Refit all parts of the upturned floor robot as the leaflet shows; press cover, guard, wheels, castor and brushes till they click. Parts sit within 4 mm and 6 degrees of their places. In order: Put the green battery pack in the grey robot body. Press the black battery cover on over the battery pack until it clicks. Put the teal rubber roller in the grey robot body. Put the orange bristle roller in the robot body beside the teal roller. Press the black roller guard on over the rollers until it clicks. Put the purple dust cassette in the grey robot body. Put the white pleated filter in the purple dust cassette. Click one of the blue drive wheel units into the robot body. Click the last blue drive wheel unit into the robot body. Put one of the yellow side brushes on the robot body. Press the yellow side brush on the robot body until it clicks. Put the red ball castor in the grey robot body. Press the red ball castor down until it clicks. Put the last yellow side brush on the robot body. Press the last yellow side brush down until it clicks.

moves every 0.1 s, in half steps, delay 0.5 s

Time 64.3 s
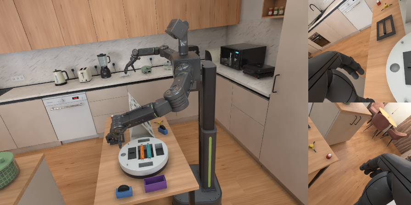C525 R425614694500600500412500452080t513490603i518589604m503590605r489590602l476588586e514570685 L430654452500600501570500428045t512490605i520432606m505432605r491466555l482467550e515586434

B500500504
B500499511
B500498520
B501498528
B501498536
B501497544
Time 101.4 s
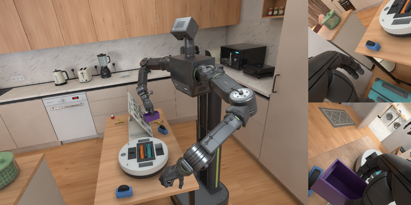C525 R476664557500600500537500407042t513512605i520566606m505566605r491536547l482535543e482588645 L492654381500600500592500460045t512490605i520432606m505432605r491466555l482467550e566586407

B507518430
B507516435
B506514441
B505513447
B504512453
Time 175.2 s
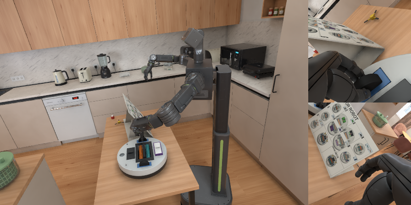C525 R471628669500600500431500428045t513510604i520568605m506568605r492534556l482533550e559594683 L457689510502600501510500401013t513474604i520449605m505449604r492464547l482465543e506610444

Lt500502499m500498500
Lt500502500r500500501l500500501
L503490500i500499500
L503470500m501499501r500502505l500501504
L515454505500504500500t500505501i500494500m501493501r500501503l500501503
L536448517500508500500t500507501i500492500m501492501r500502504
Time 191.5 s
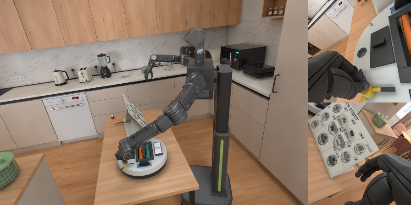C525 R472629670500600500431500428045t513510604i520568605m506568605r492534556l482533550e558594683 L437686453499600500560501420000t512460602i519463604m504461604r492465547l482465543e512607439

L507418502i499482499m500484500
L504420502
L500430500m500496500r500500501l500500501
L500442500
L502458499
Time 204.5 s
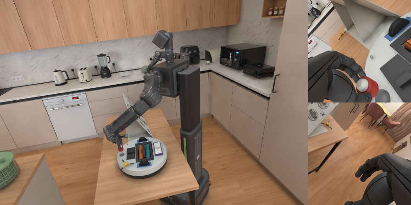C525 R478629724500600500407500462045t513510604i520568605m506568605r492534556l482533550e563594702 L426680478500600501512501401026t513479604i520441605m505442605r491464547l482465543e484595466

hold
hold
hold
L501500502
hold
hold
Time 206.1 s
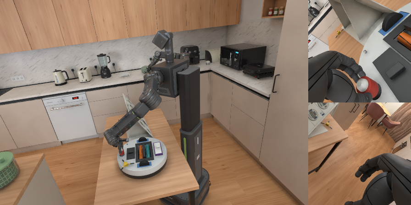C525 R478629724500600500407500462045t513510604i520568605m506568605r492534556l482533550e563594702 L426684477499600500512500401026t513479604i520441605m505442605r491464547l482465543e484597466

Lt500491498i499505499m500505499
Lt499492498i499504499m500504499
hold
L501500502
hold
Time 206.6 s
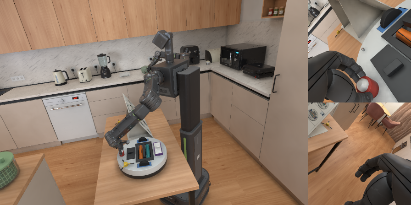C525 R478629724500600500407500462045t513510604i520568605m506568605r492534556l482533550e563594702 L426687477499600501512501401026t514480604i520441605m505442605r492464547l482465543e483599466

hold
L502504499
L502506499
L502508499
L503508500t500494499i500503499m500503499
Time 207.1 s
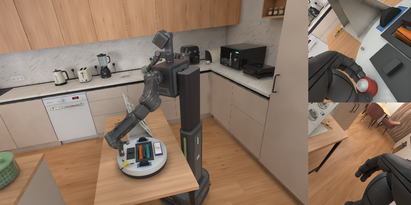C525 R478629724500600500407500462045t513510604i520568605m506568605r492534556l482533550e563594702 L426687477499600501512501401026t513480604i520441605m506442605r492464547l482465543e483599466

Lt500498500i500501500m500501500
Lt500501500i500499500m500499500
Lt500501500
Lt500502500i500498500m500498500
Lt500502500i500497500m500497500
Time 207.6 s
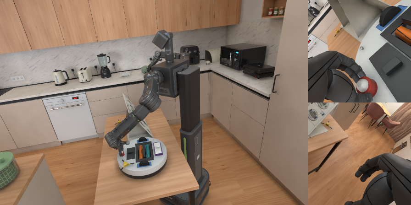C525 R478629724500600500407500462045t513510604i520568605m506568605r492534556l482533550e563594702 L426688477499600501512501401026t513480604i520441605m506442605r492464547l482465543e483600466

Lt500502500
Lt500502500i500499500m500497500r500501502l500500501
L502498499r500501503l500501502
L500488500r500502506l501502505
L501478502
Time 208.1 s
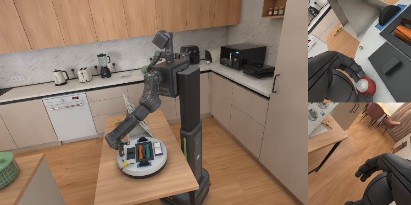C525 R478629724500600500407500462045t513510604i520568605m506568605r492534556l482533550e563594702 L426689477499600501512501401030t513482605i520439605m506440605r492464547l482465543e483600466

L501470502499500498500i500499500r500500503l500500503e502474499
L504470502r500500502l500500501
L501476502r500500502l500500501
Ll500500501
Ll500500501
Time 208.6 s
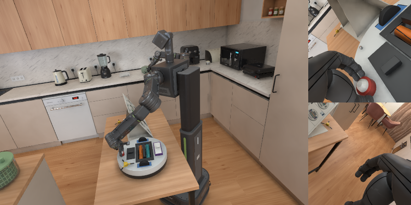C525 R478629724500600500407500462045t513510604i520568605m506568605r492534556l482533550e563594702 L426689477499600501512501401035t513484605i520437605m506436605r492465550l482466545e483600466

Lt500497500i500502501m500503500r500500501l500500501
Lt500495500i500504501m500505500
Lt500495500i500505500m500505500
Lt500495500i500507500m500505500
Lt500496500i500507500m500505500
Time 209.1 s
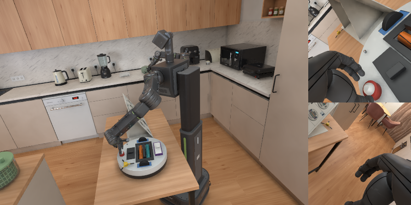C525 R478629724500600500407500462045t513510604i520568605m506568605r492534556l482533550e563594702 L426684477499600500512500401036t513484605i520436605m506436605r492466555l482467549e483596466

Lt500496500i500506500m500505500
Lt500496500i500507500m500505500
Lt500496500i500506500m500505500
Lt500495500i500505500m500506500
Lt500495500
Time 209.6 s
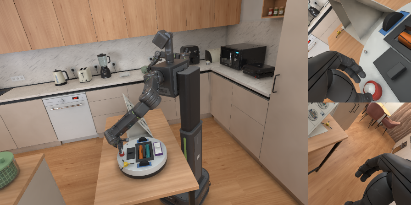C525 R478629724500600500407500462045t513510604i520568605m506568605r492534556l482533550e563594702 L426684477499600500512500401023t513479605i520443606m506443605r492466555l482467550e483596466

Lm500501500
Lt500495499i499503499m500503499r500500499
Lt499498500i500500499m500501500r500501500
hold
Li500499500
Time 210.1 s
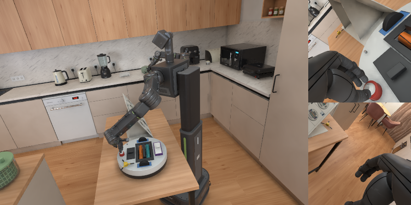C525 R478629724500600500407500462045t513510604i520568605m506568605r492534556l482533550e563594702 L426684477499600500512500401010t513473605i520451606m506450606r492466555l482467550e483596466

hold
hold
L503502497
L503504497
L503510497502500499500
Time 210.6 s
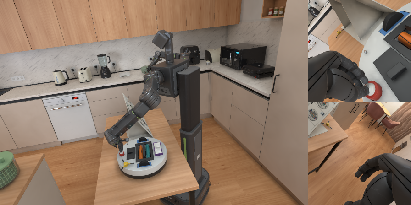C525 R478629724500600500407500462045t513510604i520568605m506568605r492534556l482533550e563594702 L426684477499600500512500401003t512468605i520453605m506453605r492467555l482467550e483596466

L502516499
L502520499
L502524499
L503528497
L503530497t501498499
hold
Lm500503499
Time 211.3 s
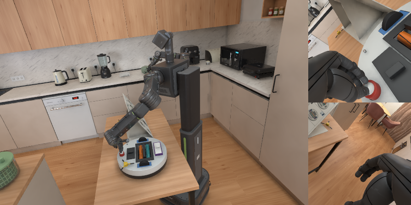C525 R478629725500600500407500462045t513510604i520568605m506568605r492534556l482533550e563594702 L426685477500600501512501401003t512469605i520453605m505453605r492467555l482467550e483597466

Lt503494499i500501500m500505498
Lt503492498i500502499m499506497r500499498l501500499
hold
hold
L500512497t502494499m500504498l500500499
L500500497t501499500i500501500m500501500l499500500
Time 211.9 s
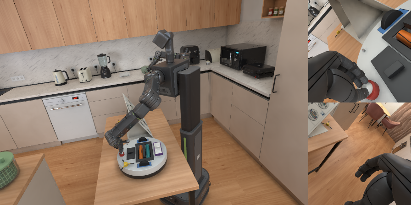C525 R479629725500600500407500462045t513510604i520568605m506568605r492534556l482533550e563594702 L426686477499600500512500401006t511470604i520453605m506451606r492467555l482467550e482598466

L498480501t500501500i500499500m500499500r500500501l500500501
L494462508t500502500i500498500m500498500l500500501
L482452528500500500500t500503500i500498500m500497500
L471452552t501507501i500493501m500493500
L455470579500498500500t501512501i500487501m500489500
L442488598500496500500t502512501i500486501m500489500r500500501l500500501e452486502
L431504613i500491500e433496505
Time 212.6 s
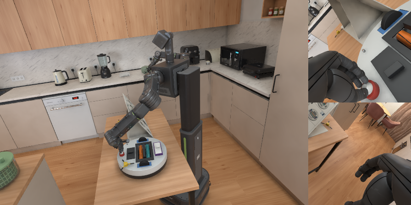C525 R478629724500600500407500462045t513510604i520568605m506568605r492534556l482533550e563594702 L426685477500600500512500401006t510470603i520453605m505450606r492466554l482467549e483597466

L425510621501494502500e416498509
L423514628e407504514
L424514632501494502500i500499500e401508520
L425514633501494502500
L426514635
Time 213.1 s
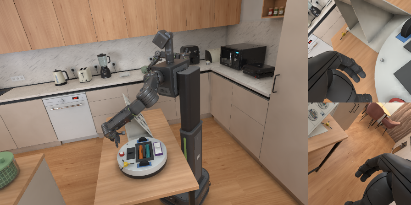C525 R478628725500600500407500462045t513510604i520568605m506568605r492534556l482533550e563594702 L417679491500600500513499401034t512484604i520437606m505437606r492466555l482467550e477593466

L432514638501494502500
L437514641
L444516643501494502500
L452516647501494502500
L461516650
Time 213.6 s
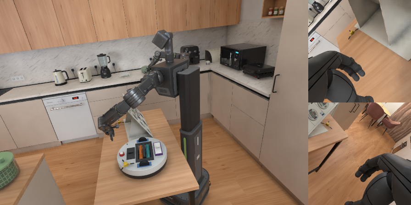C525 R478628725500600500407500462045t513510604i520568605m506568605r492534556l482533550e563594702 L402682515500600500516499401037t512485604i520436605m505436606r492466555l482467550e459594470

L469516651501494502500
L479516653
L489516655503494500500
L499514654
L507514655503494500500e423522598
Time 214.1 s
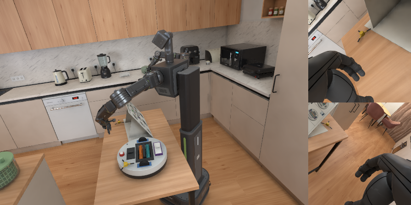C525 R478629725500600500407500462045t513510604i520568605m506568605r492534556l482533550e563594702 L391685542501600499520499402037t512485604i520436605m505436606r492466555l482467550e439597480

L514514654e427518605
L519514653501494502500
L519514645
L520514636501494502500
L520512621
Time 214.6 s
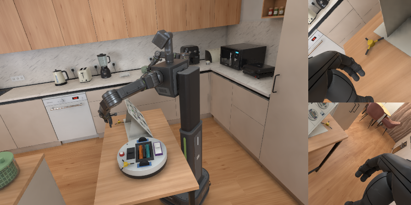C525 R478629725500600500407500462045t513510604i520568605m506568605r492534556l482533550e563594702 L389688572501600500523499403037t512485604i520436605m505436606r492466555l482467550e423602496

L518512606
L512518582503496500500
L510526557
L506524534
L503516516500498500500
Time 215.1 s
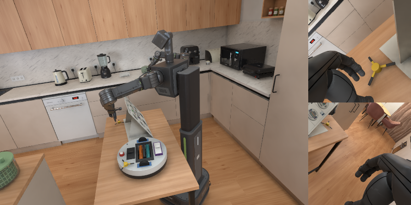C525 R478629725500600500407500462045t513510604i520568605m506568605r492534556l482533550e564594702 L392692599500600499526499403037t512485604i520436605m505436606r492466555l482467550e413607515

L502506506
hold
hold
hold
L502516496
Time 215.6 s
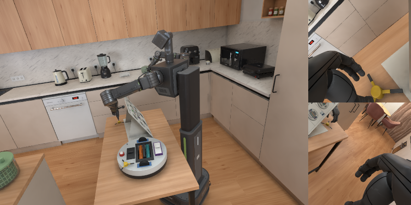C525 R478629725500600500407500462045t513510604i520568605m506568605r492534556l482533550e564594702 L393695610500600500527500404037t512485604i520436605m505436606r492466555l482467550e411612524

L502532496
L502544496
L500546497t500497500i500503500m500504500
L500542497t500495500i500506500m500506500
L500536497t500495500m500506500
L503524497501502502500t500495500i500506500m501506500
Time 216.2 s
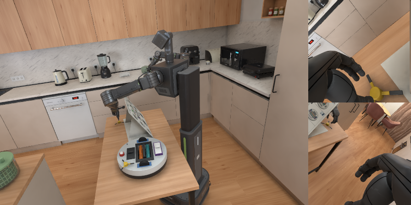C525 R478629725500600500407500462045t513510604i520568605m506568605r492534556l482533550e564594702 L393697611500600500528500404037t512485604i520436605m505436606r492466555l482467550e411613526

Lt500496500i500506500m501506500
Lt500496500i500506500m500506499
Lt500495500i500506500m500506499
Lt500501500i500506500m500506500
Lt500497499i499502499m500502499
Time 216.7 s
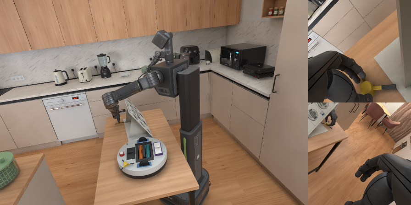C525 R478629725500600500407500462045t513510604i520568605m506568605r492534556l482533550e564594702 L393705611501600500528500404026t512481605i520442605m505442606r492466555l482467550e411617528

Lt501491497i499503498m500502498r500500499l501500499
Lt502485496i499504498m499503498r500500497l501500498
L502496499m499505498
L500480497500502500500t501488497i499506498l501500498
L498460494500508500500r500500498l500500498e489460499
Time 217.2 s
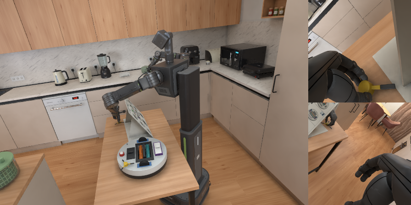C525 R478629725500600500407500462045t513510604i520568605m506568605r492534556l482533550e564594702 L393706611500600500527500404018t512480605i520449606m506449606r492466555l482467550e411618528

L494446487500516500500r500500498e484440500
L490440477498526501500e487434491
L491442465498532501500r500500498l500500498e495450476
L492446454498538501500
L499454440500544500500
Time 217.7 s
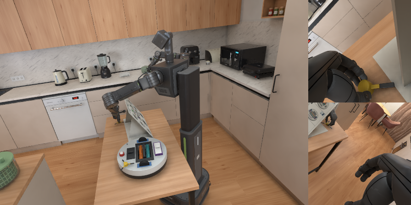C525 R478629725500600500407500462045t513510604i520568605m506568605r492534556l482533550e564594702 L393705611500600500527500404016t513477604i520448605m505448605r492466553l483467548e411618528

L505460427502550499500r500500498l500499498
L514468412502554499500
L520476401502554499500
L528482391502554499500
L533488382500554500500t500488497r500499499l500499499
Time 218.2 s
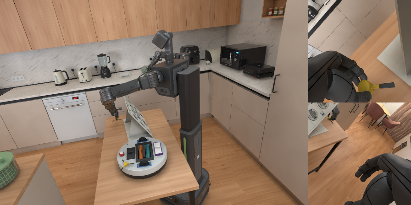C525 R478629725500600500407500462045t513510604i520568605m506568605r492534556l482533550e564594702 L391694604499600499506499400016t513477604i520448605m505448605r492466550l482467545e410607522

L539492374500554500500
L544496367500554500500
L548498363500554500500
L551498361499552498500r499499500
L556498359497552500500
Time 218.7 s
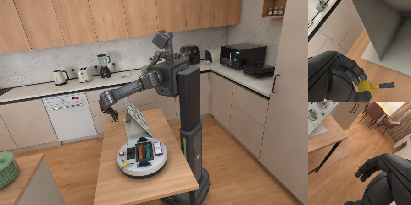C525 R478629725500600500407500462045t513510604i520568605m506568605r492534556l482533550e564594702 L395689586500600500472500404016t512477604i520448605m505448605r492466548l482466543e416608508

L557496358497552500500
L562494357497554500500
L563490359497554500500
L564486360497554500500
L564482363497554500500
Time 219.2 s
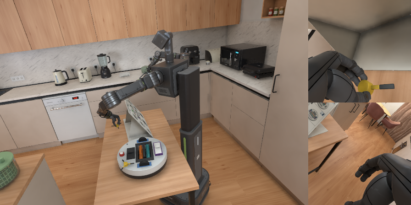C525 R478629725500600500407500462045t513510604i520568605m506568605r492534556l482533550e564594702 L402688563499600501444500417016t512477604i520448605m505448605r492465547l482465543e423605496

Re498500501 L567478366499554498500e562466452
L566476369496552498500e563468454
L566478377497550497500
L562480388497546500500
L557486401497542500500t502489497i498507498m501506497e544464478
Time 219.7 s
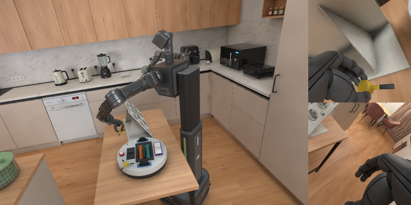C525 R478629724500600500407500462045t513510604i520568605m506568605r492534556l482533550e563594702 L413687537499600501419500441016t512477604i520448605m505448605r491464547l482465542e433599485

L549492413497538500500e529460488
L539502429497532500500e511464498
L532514446497524500500
L521514466
L513510481499508498500
